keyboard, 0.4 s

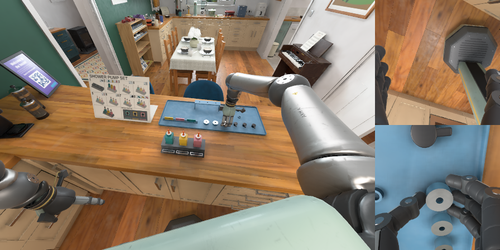R 255 624 580, -1 100 -7, -12 -7 -99, 31, tips 0 -23 144, 23 19 145, 0 26 146, -23 19 146. L -404 550 81, 0 100 0, 98 0 22, 126, tips 0 76 145, 23 -74 147, 0 -74 147, -23 -74 147. Base. Camera 1589, 0 75 67, 100 0 0

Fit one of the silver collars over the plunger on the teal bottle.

R> a47 r40 s24 q23 x15 index 0 1 0 middle 0 1 1
